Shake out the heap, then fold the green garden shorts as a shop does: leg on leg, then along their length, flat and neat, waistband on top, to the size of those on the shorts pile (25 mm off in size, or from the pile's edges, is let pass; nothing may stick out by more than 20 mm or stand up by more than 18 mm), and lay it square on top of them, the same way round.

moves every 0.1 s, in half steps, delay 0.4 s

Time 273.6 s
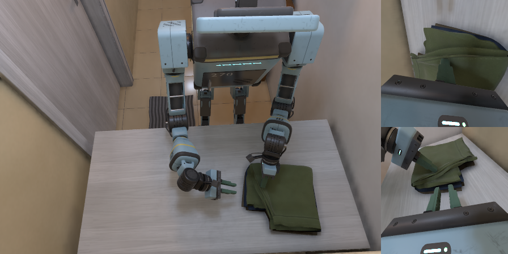C562 R538766315588547495494500400020e476758392 L568773320489582444516557580000e602766413

L512518461e499490484
L505532486e495502506
L501538498
L500536500
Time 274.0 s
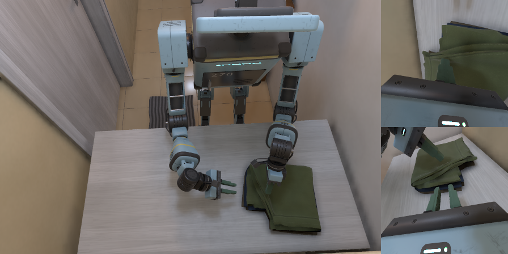C562 R538766315588547495494500400020e476758392 L571767310489582444516557580000e602761403

L500524500
L500504500
L503464502
L509432504
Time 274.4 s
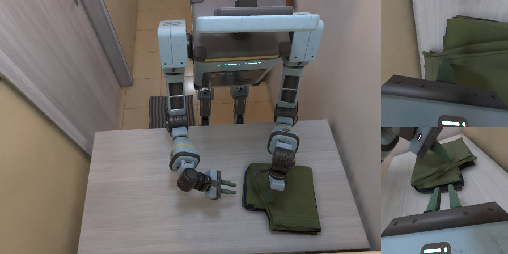C562 R538766315588547495494500400020e476758392 L573773305489582444516557580000e602760402

L526424515497500500500
L543432525494500501500
L553438530493500502500
L550442530494500501500e524502505
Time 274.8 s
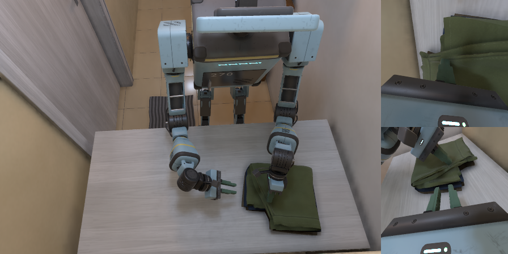C562 R538766315588547495494500400020e476758392 L573773305489582444516557580000e602761402

L531464519497500500500
hold
hold
hold
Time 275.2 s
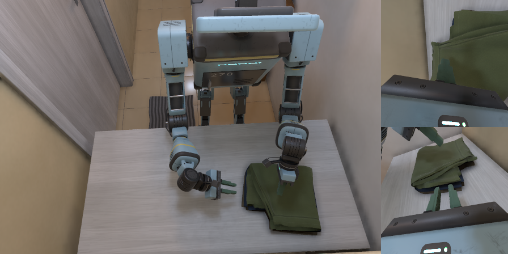C562 R538766315588547495494500400020e476758392 L581758310488580441516561578000e608760401

hold
hold
R503486502494506511510 L509490502500500500511
R505470506491512521520 L519480504497500500522
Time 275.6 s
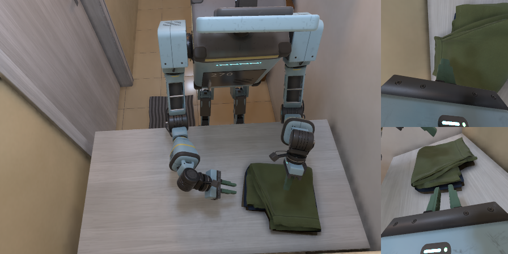C562 R538766315588547495494500400020e476758392 L585753312488579440516562577000e609760401

R506464509491514526500 L524476505
R503466510491514526510 L522478504499500502520
R501464508491514526500 L522476504
R501464508491512526510 L522478504498500499511
R504464508491512526500 L522478504
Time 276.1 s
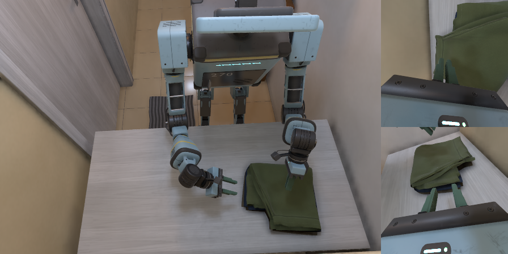C562 R538763316584553489490496401040e476759393 L587751312488578439516562577014e610759401

R506466509491512526509 L522478504499500502511
R515466506487508528500 L522476504499500502500
R526468505483504530508 L522476504497500500511
R533468503481502528500 L524478505
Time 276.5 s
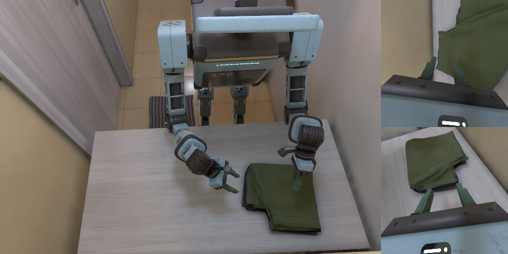C562 R539755318570567477481486403060e475758392 L592746313488577438516563576045e613758400

R535468504481502528508 L522480504500500500511
R534466505480500530500 L522478504497500500500
R532466504480500530508 L522476504497500500511
R532466504480502530500 L522476504e504492491
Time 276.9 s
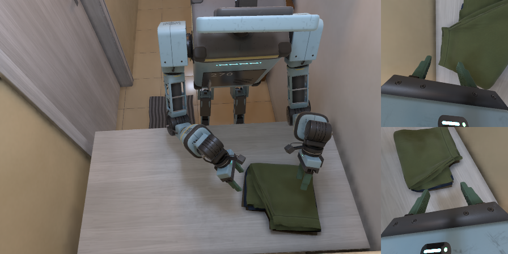C562 R542748319553577465479472406077e478754386 L597741314487576437515564575066e616757398

R535466504480502530509 L522476504499500502511
R533466503480500530500 L521478506
R532466504481500528508 L522478504498500499511
R532464504481502528500 L522478504
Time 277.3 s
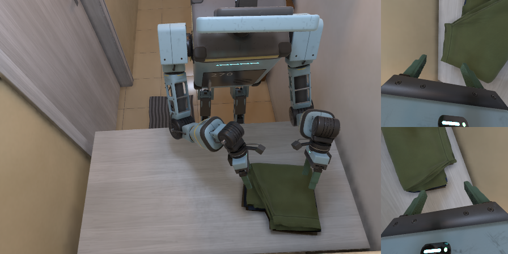C562 R549740320535581452487454412093e483747379 L602736315487576436515565574088e619755397

R529466505481502528500 L519480504497500500500e524490495
R519478504488500516500 L513486502e521492499
R507492500496500505500
R498500499
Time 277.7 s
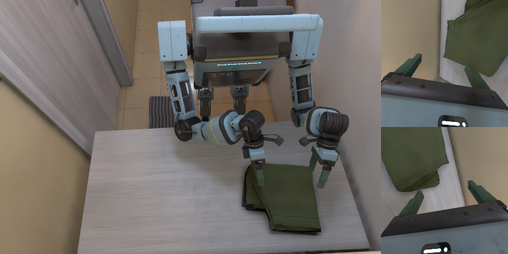C562 R556733320516578440498440420110e491738373 L606731316487575435515566573110e621753395

hold
hold
hold
hold
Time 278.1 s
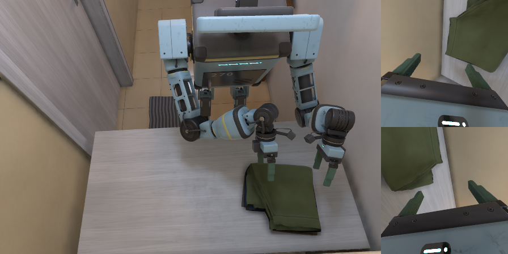C562 R561728321505574433506433426110e496732370 L610728317487574434515567573110e625752394

L501500498
hold
hold
hold
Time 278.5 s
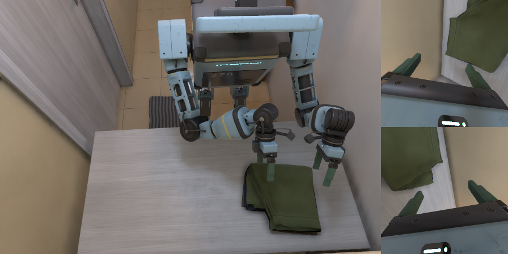C562 R560728321505574433505433426110e496733370 L609728317487574434515567573110e624752394

B497500500
B489500500
B476500500
B463500500
B452500500
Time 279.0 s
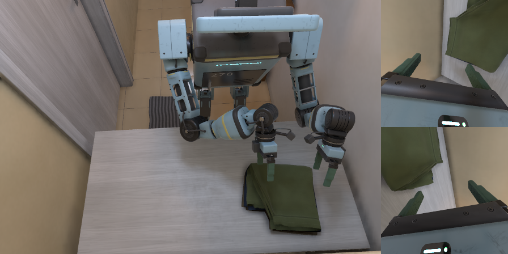C562 R560728321505574433505433426110e496733370 L610728317487574434515567573110e625752394

R501496506 B444500500
B439500500
B437500500
B439500500
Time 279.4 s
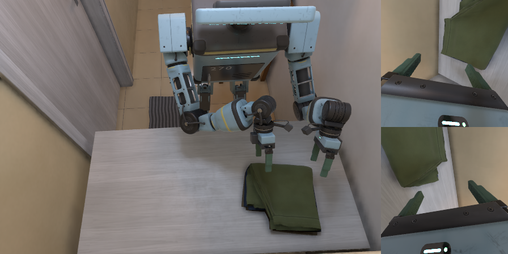C562 R560728333505574433505433426110e496733380 L609728328487574434515567573110e624752404

B442500500
B449500500
B458500500
B468500500
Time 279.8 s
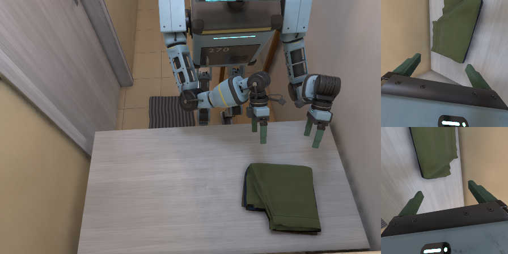C562 R559728360505574433505433426110e495733405 L608728356487574434515567573110e623752430

B480500500
hold
hold
B500500500
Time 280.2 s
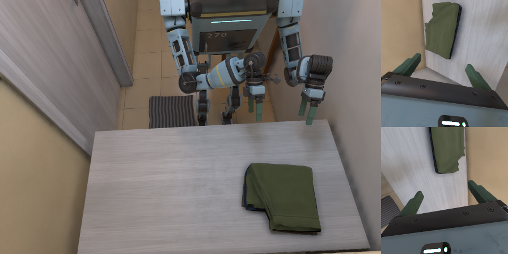C562 R558728382505574433505433426110e494733428 L607728377487574434515567572110e622752453

hold
hold
hold
hold
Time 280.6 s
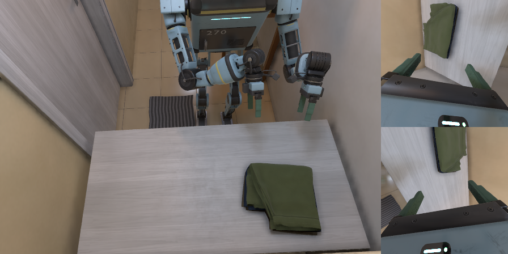C562 R558728384505574433505433426110e493732433 L607728380487574434515567573110e622752458

hold
hold
hold
hold
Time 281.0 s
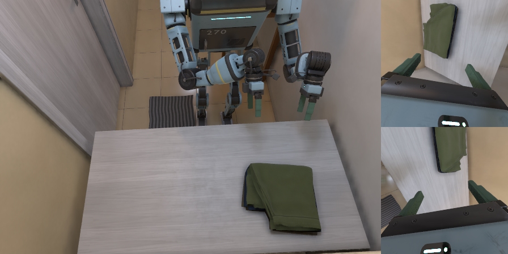C562 R558728385505574433505433426110e493732434 L607728380487574434515567573110e622752458

hold
hold
hold
hold
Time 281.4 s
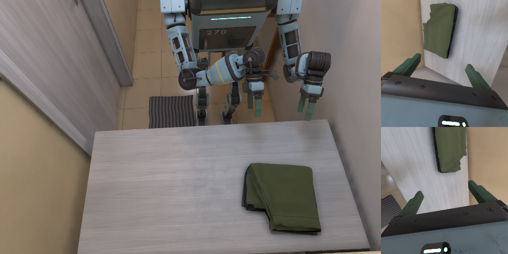C562 R557728385505574433505433426110e493733434 L607728380487574434515567573110e622752458

hold
hold
hold
hold
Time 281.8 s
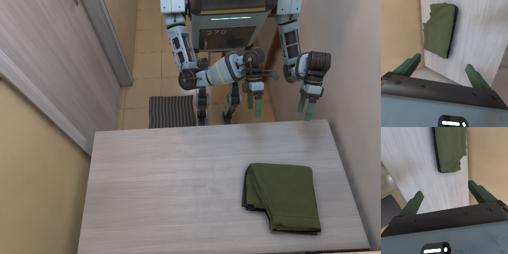C562 R558728385505574433505433426110e493733434 L607728380487574434515567573110e622752458

done
